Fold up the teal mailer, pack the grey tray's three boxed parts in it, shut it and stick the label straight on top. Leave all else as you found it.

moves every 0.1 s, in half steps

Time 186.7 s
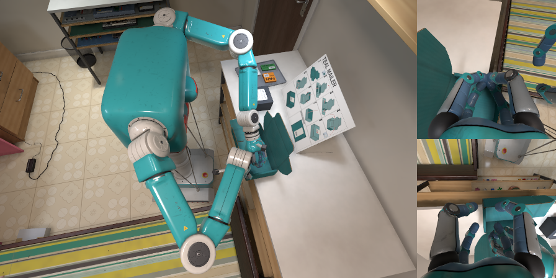C563 R533709319512598513555483582045t500471623i529500623m500529623r471500623e494662248 L556715329527567431452448430001t500507618i503500619m500493618r495500618e533643428

Lt500481485i471500470m500527475r528500473
Lt500487490i477500480m500520484r521500482
Lt500493495i484500488m500512491r513500490
Lt500499499i493500496m500504498r505500497
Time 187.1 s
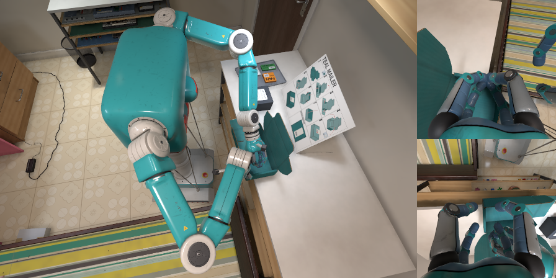C563 R533709319512598513555483582045t500471623i529500623m500529623r471500623e494662248 L556715329527567431452448430002t500508618i503500619m500492618r495500618e533643428

Lt500505502i502500502m500495503r496500502
Lt500505502i503500502m500494503r495500503
hold
Lt500494497i491500494m500508495r508500495
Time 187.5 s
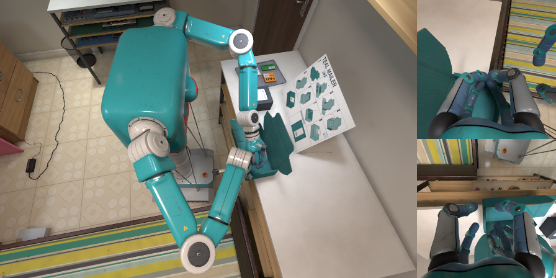C563 R533709319512598513555483582045t500471623i529500623m500529623r471500623e494662248 L556715329527567431452448430012t500513620i506500621m500487621r491500620e533643428

Lt500482489i475500479m500525482r526500480
Lt500474480i466500463m500534467r534500465
Lt500482486i472500473m500526478r527500475
Lt500489492i479500483m500518487r519500485
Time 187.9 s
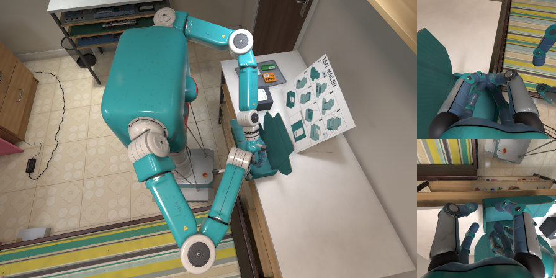C563 R533709319512598513555483582045t500471623i529500623m500529623r471500623e494662248 L556715329527567431452448430001t500507618i503500619m500493617r495500618e533643428

Lt500495496i487500491m500510494r511500492
Lt500501500i495500498m500501500r502500499
Lt500505502i503500502m500494503r495500503
Lr496500502
